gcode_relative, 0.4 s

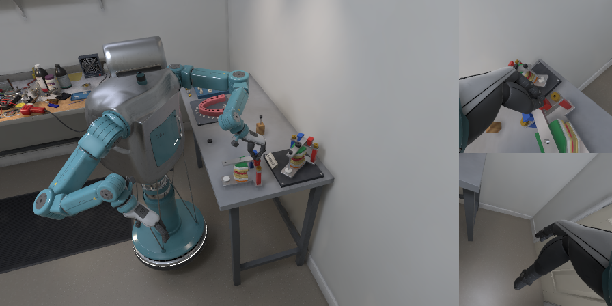R 316 -395 111, -9 0 -100, 100 0 -9, 96, tips 15 -12 123, 21 106 124, 4 106 125. L 541 66 148, 1 -1 -100, -82 -57 -1, 0, tips 15 -41 124, 24 -49 125, 7 -49 124. Base. Camera 828 -822 963, -32 69 -65, 92 39 -4

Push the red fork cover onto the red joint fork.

T2 G91 G1 X-31.5 Y18.9 Z28.5 A0.2 B-0.1 C-20.5 S39.9
T2 M100 (thumb) -0.5 25.9 2.6
T2 M100 (index) 1.4 -25.2 0.7
T2 M100 (middle) -0.4 -25.3 1.6
